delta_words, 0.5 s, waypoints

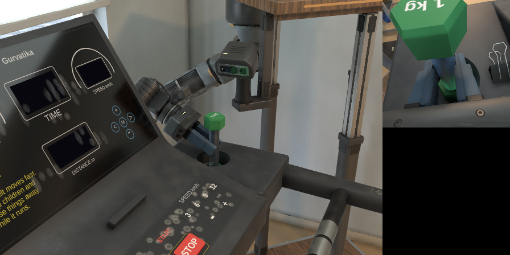R 46 522 1027, 78 51 -37, -42 0 -91, 25. Camera 1587, -1 42 91, 100 2 0

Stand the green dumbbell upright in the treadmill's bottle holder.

R left 1 down 10 tipaway 0 open 15
